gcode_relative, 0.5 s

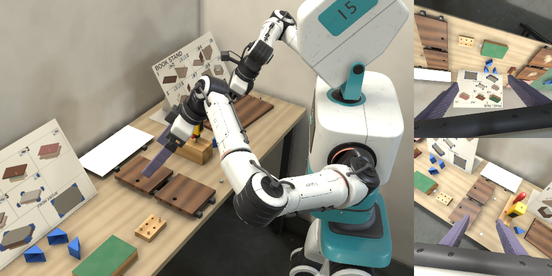R 442 -143 1111, 51 1 -86, 1 -100 -1, 70. L 543 198 1183, 57 0 -82, 0 100 0, 128. Base. Camera 235 1122 1947, 15 -79 -59, -98 -18 0

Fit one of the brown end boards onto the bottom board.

T1 G91 G1 X0.5 Y1.1 Z0.1
T2 G91 G1 X-0.8 Y2.0 Z0.7
M100 (base) -28.3 1.0 -4.1
